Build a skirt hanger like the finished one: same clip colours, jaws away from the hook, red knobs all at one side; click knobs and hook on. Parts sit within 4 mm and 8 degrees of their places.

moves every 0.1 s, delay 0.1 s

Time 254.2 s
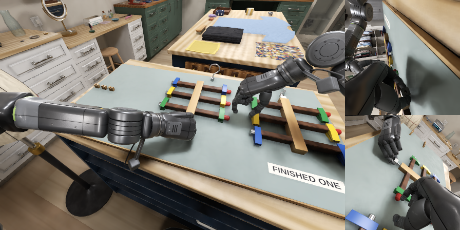C546 R556582332500600500404500529020t515523624i515571625m506543574r490541565l478540559e617567269 L510593327525561575405501531006t516468624i516439625m507455563r490457556l478458551e398548300

L503499509
L502500507
L501500504
L500500502
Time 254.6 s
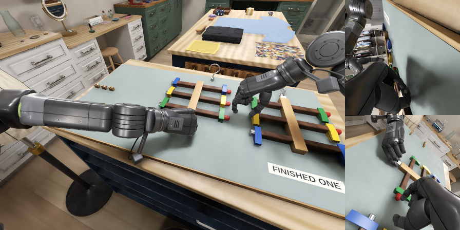C546 R556582332500600500404500529020t515523624i515571625m506543574r490541565l478540559e617567269 L511593330525561575405501531006t516468624i516439625m507455563r490457556l478458551e399548301

L500499500
hold
hold
R500495501499505500500 Lt501491498i501509498
R499492504497511501500 L500499499499500501500t500499500i500501500
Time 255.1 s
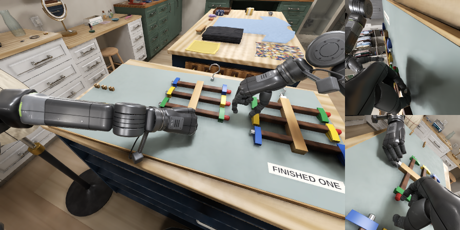C546 R556582332500600500404500529020t515523624i515571625m506543574r490541565l478540559e617567269 L511592331525561575405501531006t516468624i516439625m507455563r490457556l478458551e400548301

R498491511496521502500 L500499499498500501500t500501500i500499500
R497492518494528503500 Lt500501500i500499500
R497493523494533504500 L499499500498500500500t500502500i500498500
R497494526494535505500e497492506 L499497500t501502500i500497500
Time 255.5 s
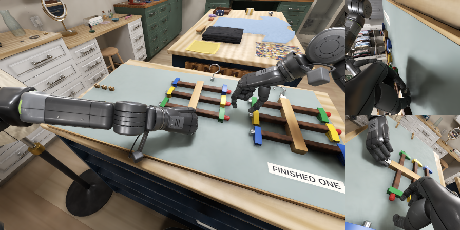C546 R555579336497600495414500552020t515523624i515571625m506543574r490541565l478540559e616565270 L511593331525563574405500531009t515471625i515437626m507455563r490457556l478458551e400546301

R496496527495536505500 L499490500t500508499i500492499m500501504r500502503l501502502
R496496528496535506500 L499482499499500501500t500509500i500490500r500503504l500501503
R496497528497535507500 L495475503495500502500m500500506r500502507l501502506e500465493
R497499527497534507500 L489474508491500504500m499500506r500500504l500501504
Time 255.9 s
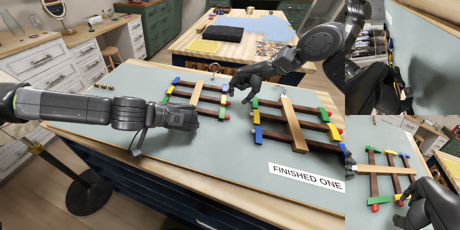C546 R554577346486599491447500585020t515523624i515571625m506543574r490541565l478540559e615562272 L511589330524564573405500531019t516477624i515430625m507456566r490459558l478459553e400543300

R497500523498529506500 L482478514488500504500m499500506r500500503
R498498518499523505500 L477483518486500504500m500501505r500500502l500500502e493481488
R498499514500519504500 L474488520485500505500m500500502r500500502e489508495
R497499514500519504500 L472490520484500505500m500500501r500500502e491521501
